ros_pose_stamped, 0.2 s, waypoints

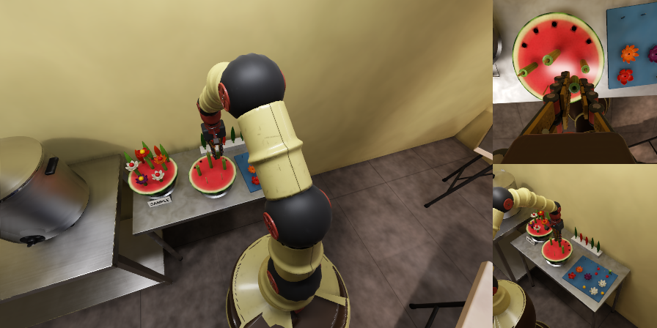R 601 -113 249, 1 -1 -100, -35 -94 1, 14. Camera 37 146 982, 47 -36 -80, -60 -80 0
pose: {position: {x: 0.6010, y: -0.1134, z: 0.2485}, orientation: {x: 0.984, y: -0.175, z: 0.006, w: 0.004}}
gripper: {position: 0.0144}

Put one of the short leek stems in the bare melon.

pose: {position: {x: 0.5911, y: -0.0624, z: 0.2352}, orientation: {x: 0.985, y: -0.175, z: 0.003, w: 0.000}}
gripper: {position: 0.0000}
